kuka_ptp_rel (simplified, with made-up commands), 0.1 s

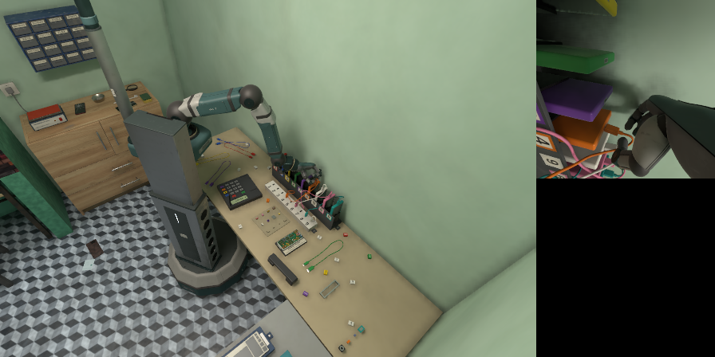R joints 75 65 100 -55 -61, 213 -641 194, -34 -76 -55, 86 -49 15, 8, tips 17 31 106, 18 64 107, 7 43 74. Torso joints 806. Base. Camera -797 -754 1249, 64 24 -73, 37 -93 1

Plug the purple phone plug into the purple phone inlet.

PTP_REL {A1 -0.34, A2 -2.41, A3 3.04, A4 -0.62, A5 -0.05}
GRIP(8.2)
